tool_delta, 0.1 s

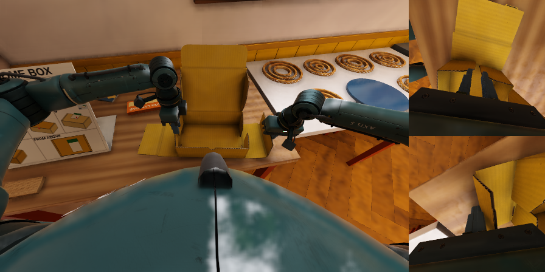R 239 466 321, -11 98 18, -99 -12 1, 0. L -100 413 334, 1 100 -1, 2 1 100, 22. Base. Head 3 55. Camera 490, 0 81 58, 100 0 0

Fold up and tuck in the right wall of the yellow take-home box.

R494525475476500500501 L501498517504500499503 B500500500
